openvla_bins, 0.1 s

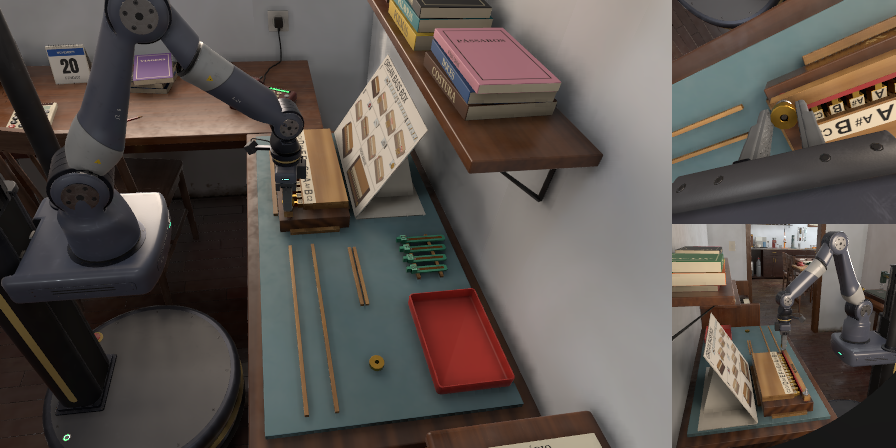R -118 -57 1124, -4 74 68, -4 -68 73, 29. Base. Camera 830, 4 -73 -68

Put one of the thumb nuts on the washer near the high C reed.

128 128 128 125 157 154 53 128 128 128
